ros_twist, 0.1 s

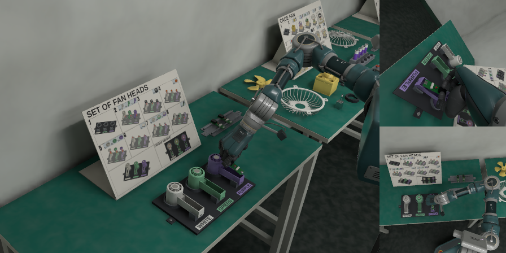R 479 23 80, 21 -15 -97, 36 93 -7, 3, tips 18 33 106, 19 58 108, 6 45 64, -10 42 58, -22 41 52. Base. Camera 241 1186 1035, 26 -78 -57, -93 -36 7

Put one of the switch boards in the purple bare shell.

twist: {linear: {x: 0.011, y: 0.002, z: -0.029}, angular: {x: 0.05, y: -0.02, z: -0.05}}
gripper: {position: 0.000}
thumb: {thumb_x: 0.000, thumb_y: 0.000, thumb_z: 0.000}
index: {index_x: 0.000, index_y: 0.000, index_z: 0.000}
middle: {middle_x: 0.000, middle_y: 0.000, middle_z: 0.000}
ring: {ring_x: 0.000, ring_y: 0.000, ring_z: 0.000}
little: {little_x: 0.000, little_y: 0.000, little_z: 0.000}
cmd_vel: {linear: {x: 0.000, y: 0.000}, angular: {z: 0.00}}
